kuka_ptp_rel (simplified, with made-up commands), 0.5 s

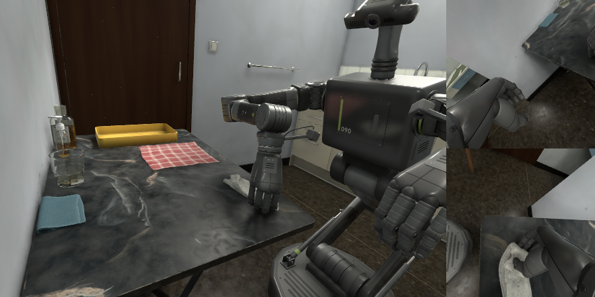R joints 89 20 -81 101 73 -82 26, 455 6 769, -22 -29 -93, 55 75 -37, 20, tips 16 32 123, 21 66 124, 4 68 124, -13 66 121, -28 68 109. L joints 86 77 -59 123 75 -74 35, 478 307 892, 0 0 -100, -98 20 0, 32, tips 15 -23 124, 21 -70 125, 4 -70 125, -12 -71 122, -28 -73 110. Torso joints 157. Base. Camera 861 421 1103, -49 -81 -33, -87 49 8

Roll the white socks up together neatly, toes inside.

R: PTP_REL {A1 1.06, A2 -2.88, A3 -0.86, A4 -4.21, A5 3.02, A6 -4.15, A7 -1.17}
R: GRIP(10.5)
R: SET_thumb({thumb_x -0.5, thumb_y 3.0, thumb_z -0.2})
R: SET_index({index_x 0.0, index_y -2.1, index_z 0.2})
R: SET_middle({middle_x 0.0, middle_y -2.9, middle_z -0.1})
R: SET_ring({ring_x 0.0, ring_y -2.2, ring_z 0.0})
R: SET_little({little_x 0.5, little_y -2.2, little_z 0.0})
L: GRIP(32.0)
